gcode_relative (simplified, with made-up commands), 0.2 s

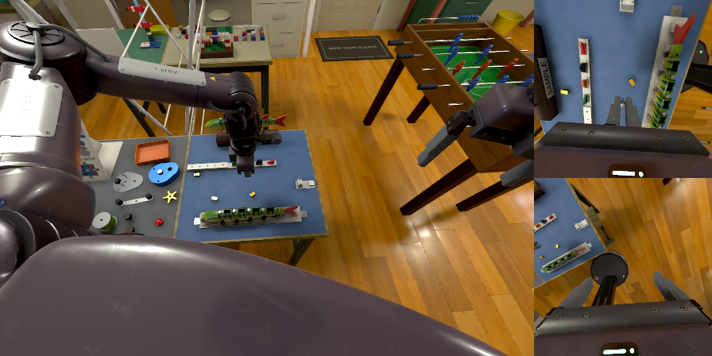R 387 -219 1229, 0 0 -100, 0 -100 0, 110. L 450 190 930, 0 2 -100, -93 -37 0, 8. Base. Head 18 59. Camera 120 21 1500, 49 16 -86, 30 -95 0

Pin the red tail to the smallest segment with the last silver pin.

T2 G91 G1 X-21.1 Y-38.9 Z4.2 A0.0 B0.0 C0.0 S5.2
